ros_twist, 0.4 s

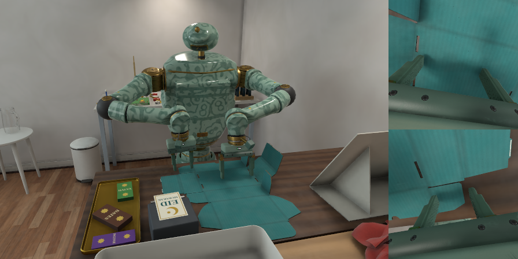R 469 -156 23, 2 6 -100, 0 -100 -6, 58. L 572 37 23, 18 0 -98, -1 -100 0, 107. Base. Camera 1383 -303 518, -92 19 -34, 21 98 0

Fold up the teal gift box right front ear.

right_twist: {linear: {x: 0.000, y: 0.000, z: 0.000}, angular: {x: 0.00, y: 0.00, z: 0.00}}
right_gripper: {position: 0.058}
left_twist: {linear: {x: 0.000, y: 0.002, z: -0.008}, angular: {x: 0.00, y: 0.00, z: 0.00}}
left_gripper: {position: 0.107}
cmd_vel: {linear: {x: 0.000, y: 0.000}, angular: {z: 0.000}}
